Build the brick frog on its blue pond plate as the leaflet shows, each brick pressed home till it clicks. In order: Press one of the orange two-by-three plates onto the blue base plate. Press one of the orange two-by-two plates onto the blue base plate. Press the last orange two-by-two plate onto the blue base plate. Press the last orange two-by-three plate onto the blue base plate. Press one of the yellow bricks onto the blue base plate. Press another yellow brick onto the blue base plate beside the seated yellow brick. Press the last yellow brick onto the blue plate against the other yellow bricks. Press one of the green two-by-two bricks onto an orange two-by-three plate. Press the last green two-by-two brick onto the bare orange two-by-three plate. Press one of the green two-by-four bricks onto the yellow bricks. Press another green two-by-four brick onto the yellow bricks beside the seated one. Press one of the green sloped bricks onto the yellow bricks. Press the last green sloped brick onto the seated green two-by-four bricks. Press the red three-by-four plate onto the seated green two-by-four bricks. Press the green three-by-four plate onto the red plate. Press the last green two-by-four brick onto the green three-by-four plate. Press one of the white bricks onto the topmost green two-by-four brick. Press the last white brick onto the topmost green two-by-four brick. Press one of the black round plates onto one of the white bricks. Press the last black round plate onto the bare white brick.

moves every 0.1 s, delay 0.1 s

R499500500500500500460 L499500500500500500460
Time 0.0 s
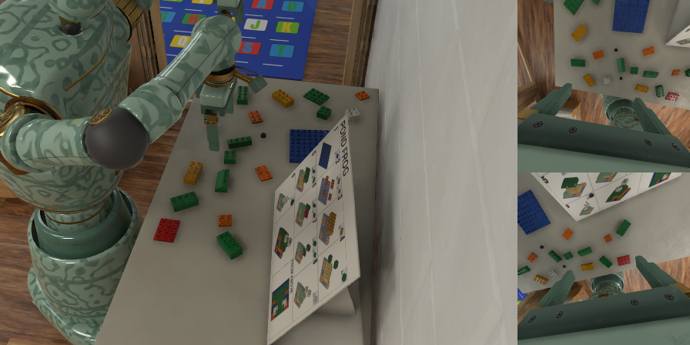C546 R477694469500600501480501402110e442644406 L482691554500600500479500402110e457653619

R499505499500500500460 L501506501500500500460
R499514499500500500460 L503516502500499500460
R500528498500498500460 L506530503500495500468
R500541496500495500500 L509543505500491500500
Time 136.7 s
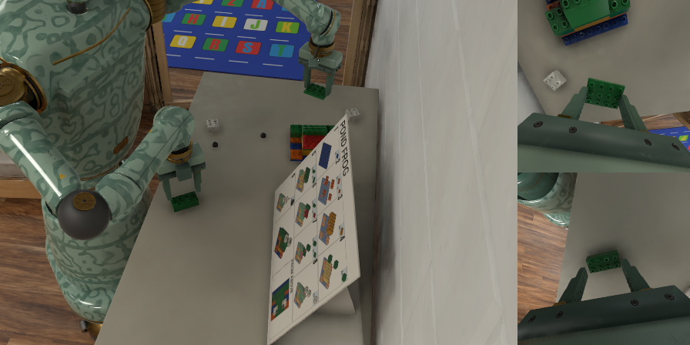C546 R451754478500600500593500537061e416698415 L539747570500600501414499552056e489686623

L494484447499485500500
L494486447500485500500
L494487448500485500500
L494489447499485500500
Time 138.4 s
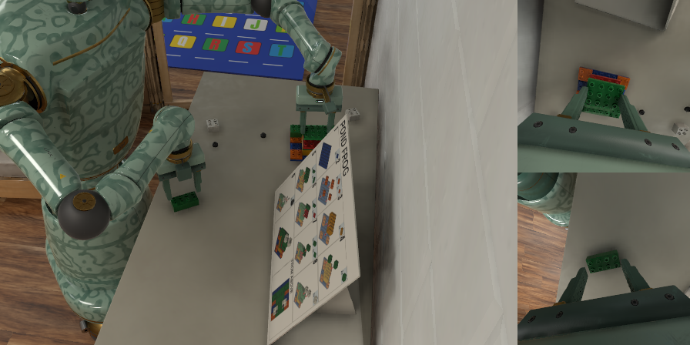C546 R451754478500600500593500537061e416698415 L534743522500600500400500505056e503684587

R499510500 L500508501
R499511500 L500509501
R500508501 L499508501
L499508502
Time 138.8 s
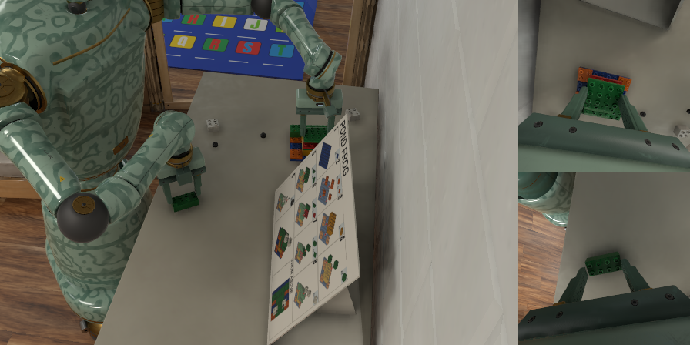C546 R451757478500600501593500538061e415701415 L534746522500600501400500504056e503686586

L500508502
L501505501
R499500500 L501502501501500500500
L501500501
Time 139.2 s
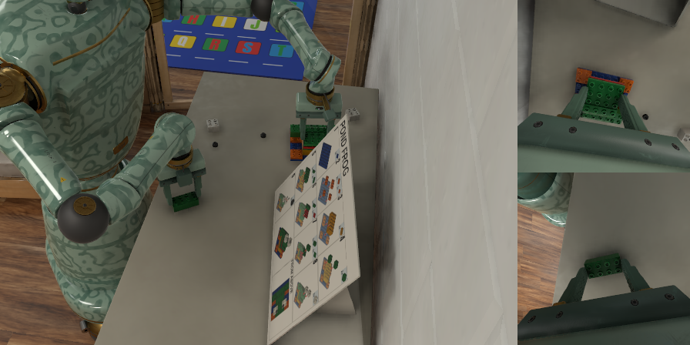C546 R451758478500600501593500538061e415701415 L534749523500600501400500504056e503687586

hold
R500499500
hold
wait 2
L500504500e500498499
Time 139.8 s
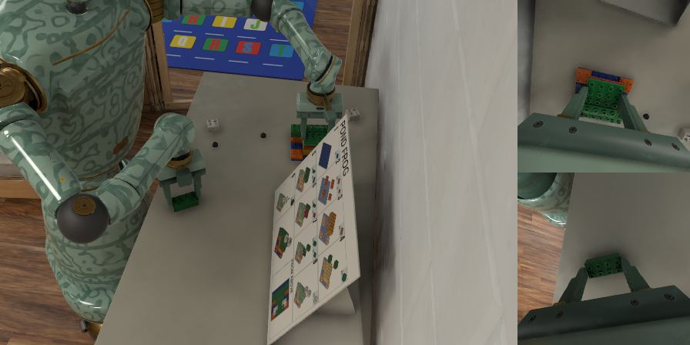C546 R451758478500600501593500538061e415701415 L535749523500600501400500504056e503687586

L500508500501500499500
L500512500502500498500
L500515500
L500519500501500499500
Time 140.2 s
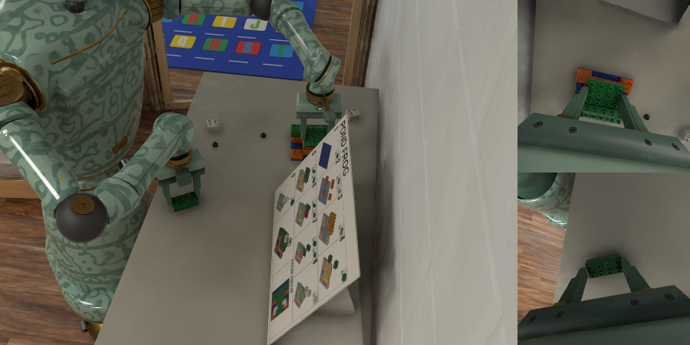C546 R451758478500600501593499538061e415701415 L534749523502600503400502504056e503686585

L500521500
L500520500499500502500
L500520501497500505500
L500520501497500505500
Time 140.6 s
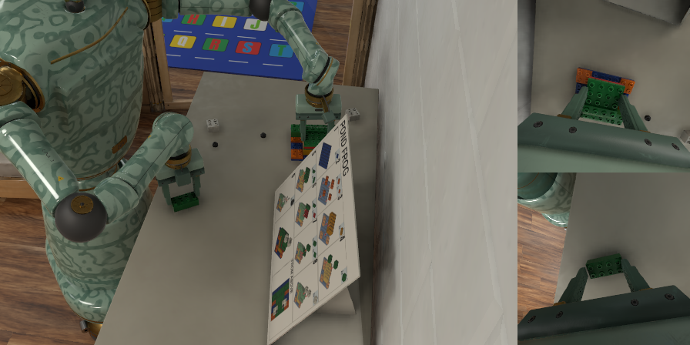C546 R450758478500600501593499538061e415701415 L535750523501600501400500504056e503687586

L500518501
L500510500501500501500
L499502500502500500500
L499500500
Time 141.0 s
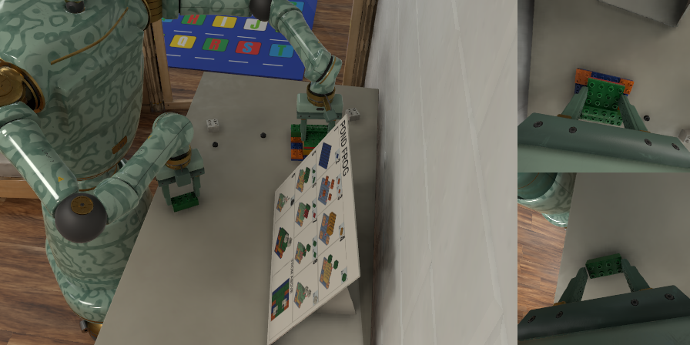C546 R451758478500600501593500538061e415701415 L535750523500600501400499504056e503687586

hold
hold
hold
hold
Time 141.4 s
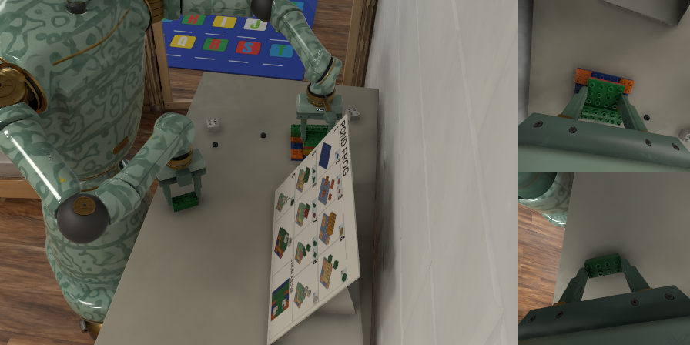C546 R451758478500600501593500538061e415701415 L534750523500600501400500504056e503687586

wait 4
R500500500500499500460 L500500500500500500511
R500500500500499500460
R500500500500500500490
R499500500500500500490
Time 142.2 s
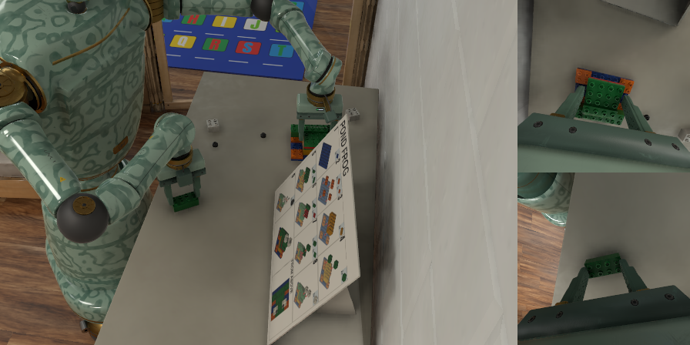C546 R451758478500600501592500539057e415701415 L535750523500600501400500504067e503687586

R499496500500500500490 L498495500
R500489500 L497488500
R508481498 L489482500
R519476494 L473482500
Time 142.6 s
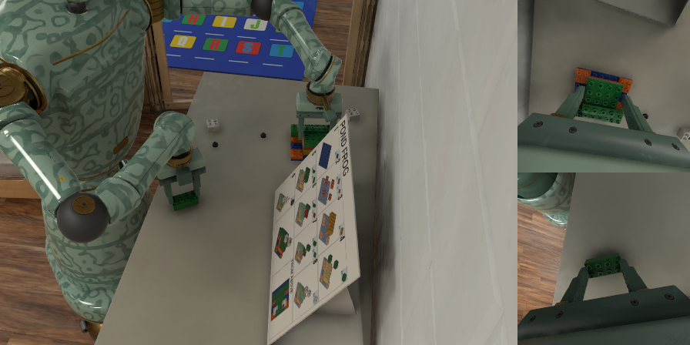C546 R451756478500600501592500538057e415700415 L534748523500600501400499504067e503686586

R529474490 L460485500
R534474488 L453488499499500500500
R533477488499500500500 L454491499
R530480489 L458494499
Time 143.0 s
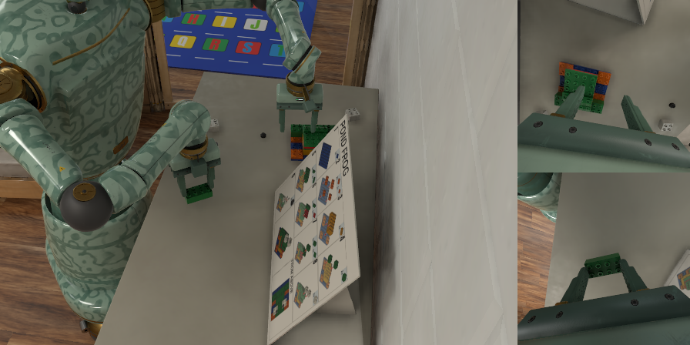C546 R462745474500600501592500539057e419692416 L519741522500600500400500504067e503682592

R524485491 L465496499
R517489494 L475497499
R510493496 L485498500
hold
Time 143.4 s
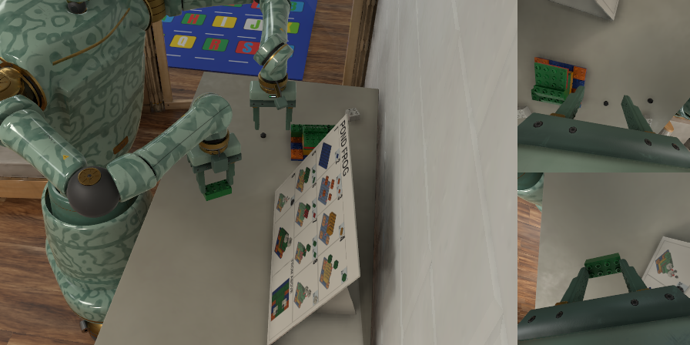C546 R473738470500600500592500539057e423686419 L504739522500600500400500504067e502679593

hold
hold
hold
hold
R500501500
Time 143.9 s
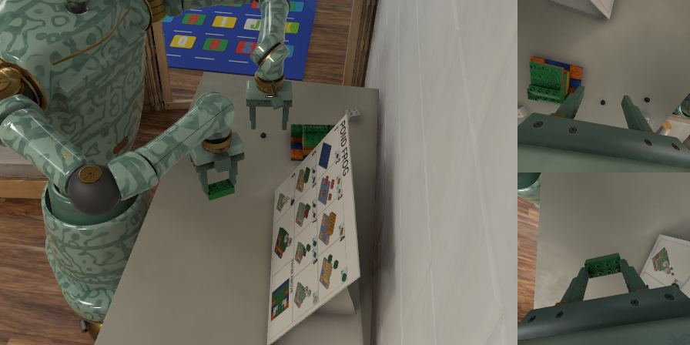C546 R474738470500600500592500539057e423686419 L503739522500600500400500504067e502679593

hold
hold
hold
B500504502
B500514509
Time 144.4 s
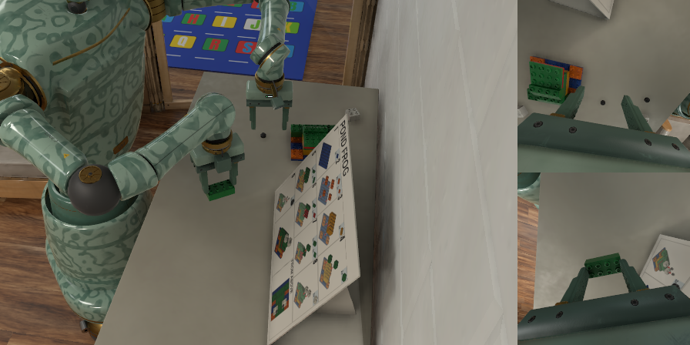C546 R474738470500600500592500539057e423686419 L503739522500600500400500504067e502679594

B501528519
B501541527
B500549532
B500552534
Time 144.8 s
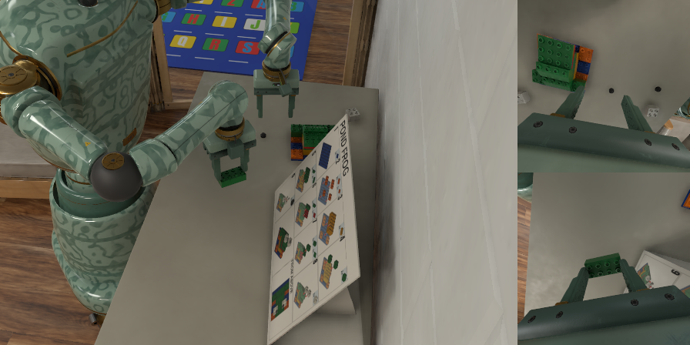C546 R485738488500600500590500544057e440686437 L511739542500600500400500498067e506679617

B500550533
B500543529
B500532521
B501518512
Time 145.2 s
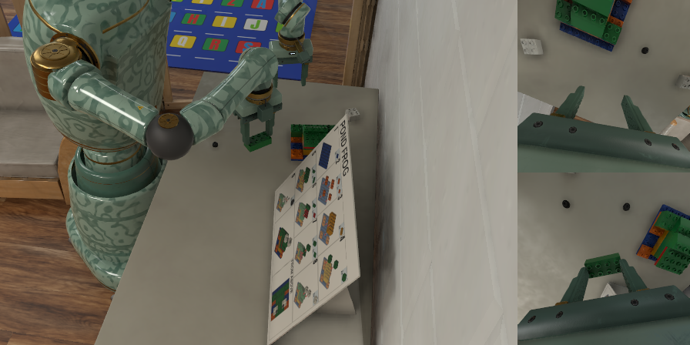C546 R499738517500600500585501553057e457686460 L520739573500600500401500488067e507679645

hold
hold
hold
hold
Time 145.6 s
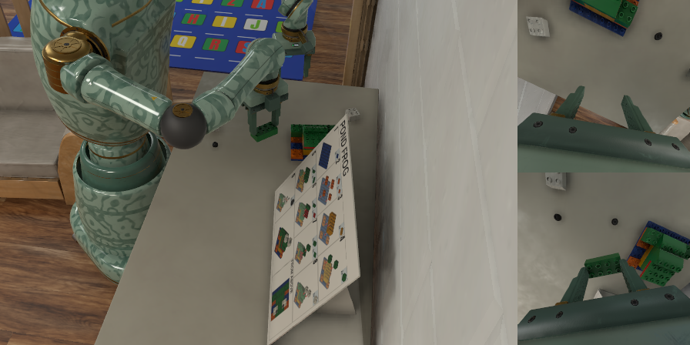C546 R500738520500600500584500553057e458686461 L521739576500600500401500487067e508679647

hold
hold
R499499500
hold
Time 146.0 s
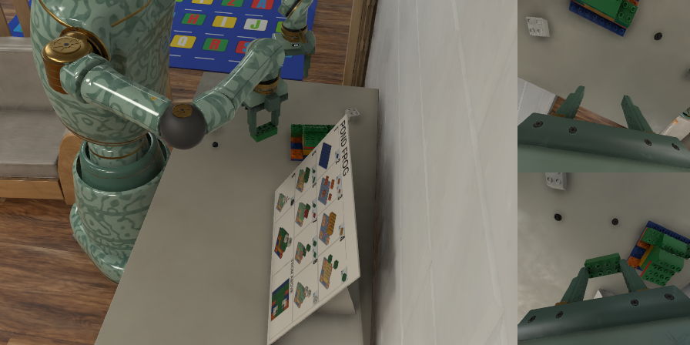C546 R500738520500600500584500554057e458686461 L521739577500600500401500487067e508679647

hold
hold
R508498501500501500500 L490500496500500500462
R519496502500504500500 L479502491
R532495503500512500500 L466504485500499500500
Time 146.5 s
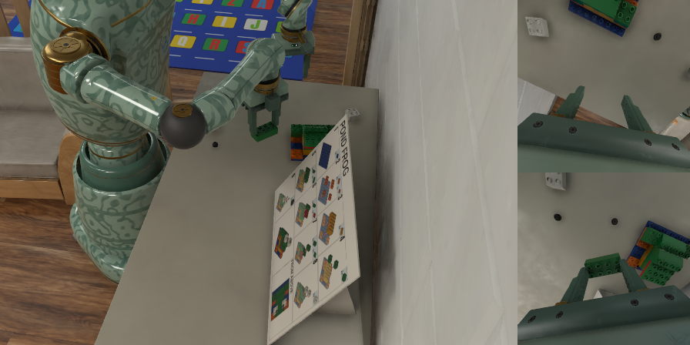C546 R502738520500600500585500553057e459685462 L519739576500600500401500487063e508679647

R543494504500521499500 L455505480
R548493504499526499500 L450505478500499500500
R550494504499527498500 L449505477500498500500
R547497504500526498500 L449505477
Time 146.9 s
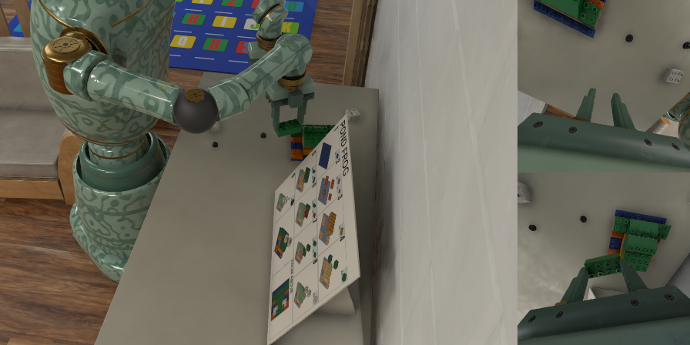C546 R521735522499600500597501524057e467683478 L499742567501600500401501485029e511678635

R540501504500522498500 L448506477500499501500
R525507502499514498500 L449508477500499501500
R510511501499507499500 L449510478499498501500
R502508500 L454514480
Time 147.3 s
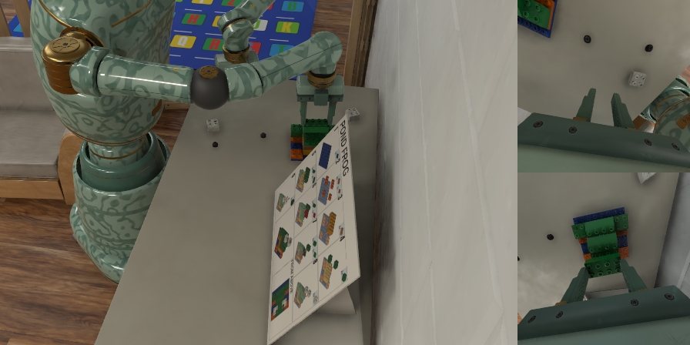C546 R535737523499600500600501498057e470683490 L481744559501600501401501483029e513678621

L461518483500499501500e496516459
L477519489e496519475
R500499500 L491517496
L498510500499500500500
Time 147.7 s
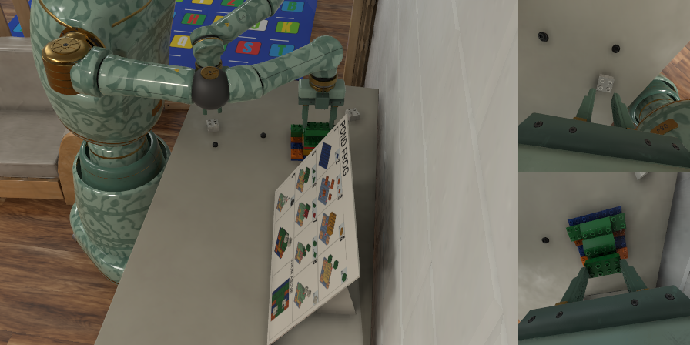C546 R535739523500600500600500496057e471684491 L465751552500600501402500482029e511683604

L499503500
hold
hold
hold
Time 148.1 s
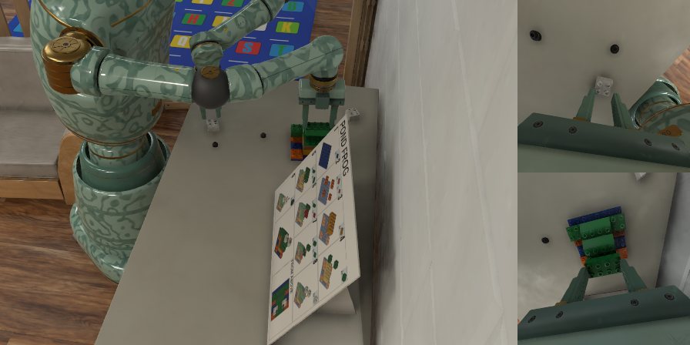C546 R535739523500600500600500496057e471684491 L464754551500600500402500482029e511685604

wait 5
R498503500501500500500 L501502499
R497507500 L502504497
R498508500501500499500 L502507497501500500500
R500507500 L501508498
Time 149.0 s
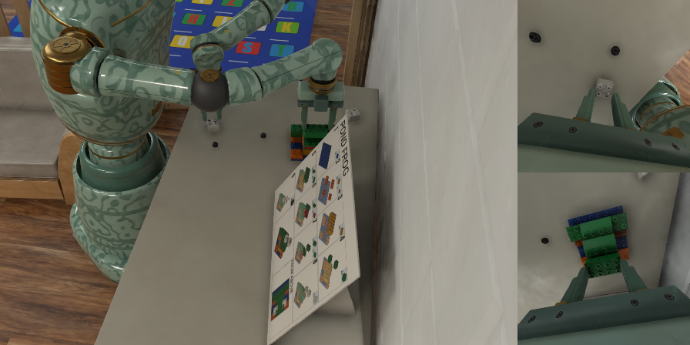C546 R535741523500600501600500496057e470685490 L465755551500600500402500482029e511686604

R500504501 L500508499
R499502502 L500507500
R498500502
R497501501 L500501500
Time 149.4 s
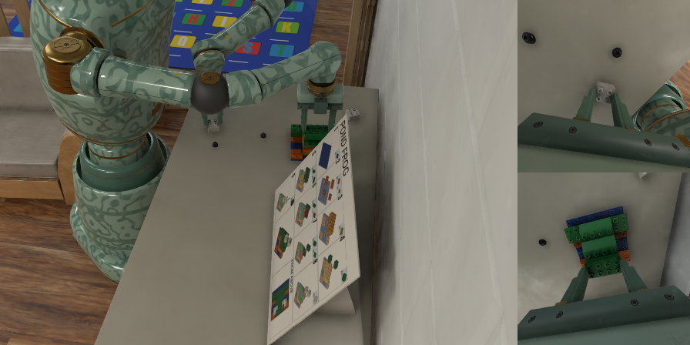C546 R535742524501600501600499496057e470687490 L465759550500600501402500482029e511689604

R498504500
R499507500
R499510500
R499513500 L500500500
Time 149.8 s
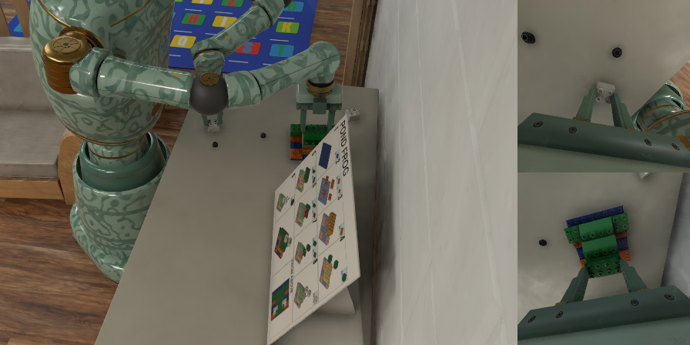C546 R534743524501600501600499496057e470687490 L465759550500600501402500482029e511689604

R499515500
R499515500
R499515500
R499514500
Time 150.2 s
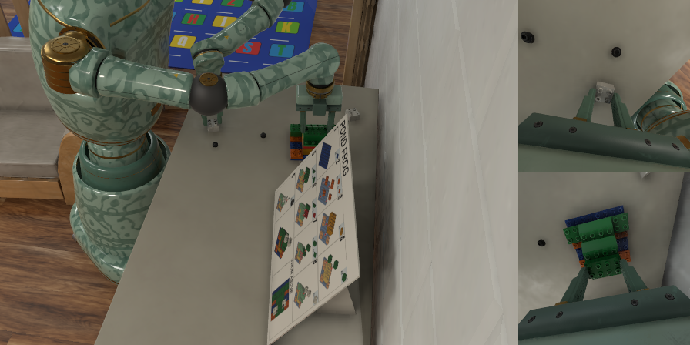C546 R535744524501600501600499496057e470688490 L465759550500600501402500482029e511689604

R499507500
R499500500
R499498500
hold
